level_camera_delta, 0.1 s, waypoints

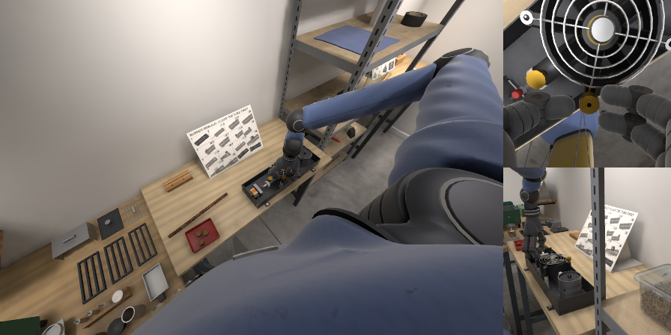R 167 772 471, 0 100 0, 100 0 -3, 24, tips 0 -24 159, 15 23 160, -15 23 160. Base. Head -24 55. Camera 1725, 0 82 57, 100 0 0

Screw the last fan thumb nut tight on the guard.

R501500499500410499501t500499499i500500500m500500500 B500500501 E496498
